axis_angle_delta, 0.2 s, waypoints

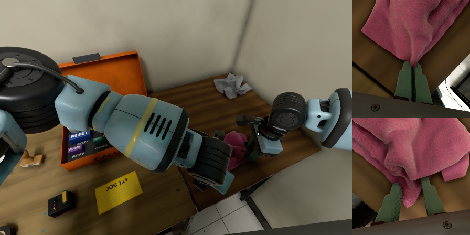R 435 -290 820, 1 8 -100, 98 -20 0, 31. L 359 -118 834, 20 -18 -96, -68 -73 0, 3. Base. Head -6 49. Camera 192 -8 1307, 66 -7 -75, -10 -100 0

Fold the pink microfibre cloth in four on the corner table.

right position: 0.0 -0.1 1.3; rotation: 0.14 -0.03 0.99 1.8
left gripper: 0.3
base: 0.0 0.0 0.0
